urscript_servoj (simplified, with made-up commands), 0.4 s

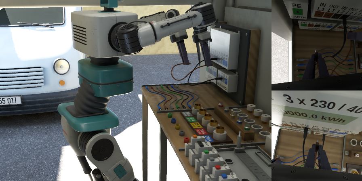R joints 105 13 -101 75 -89 85 -98, 575 -62 178, 25 -10 -96, -34 -94 0, 10. L joints 80 32 -68 87 84 -87 42, 551 93 159, 15 -29 -94, -22 -94 26, 10. Torso joints 336. Base. Camera -511 -1349 540, 44 85 -29, 88 -47 -1
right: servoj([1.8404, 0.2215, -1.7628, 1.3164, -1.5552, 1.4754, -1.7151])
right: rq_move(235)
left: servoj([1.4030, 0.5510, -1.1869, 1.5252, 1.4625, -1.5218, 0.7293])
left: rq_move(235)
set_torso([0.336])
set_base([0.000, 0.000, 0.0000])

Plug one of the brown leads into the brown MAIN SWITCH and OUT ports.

right: servoj([1.7418, 0.2133, -1.8107, 1.2537, -1.6248, 1.3791, -1.7449])
right: rq_move(254)
left: servoj([1.4094, 0.4771, -1.1703, 1.3640, 1.4631, -1.4787, 0.5358])
left: rq_move(254)
set_base([0.000, 0.000, -0.0003])
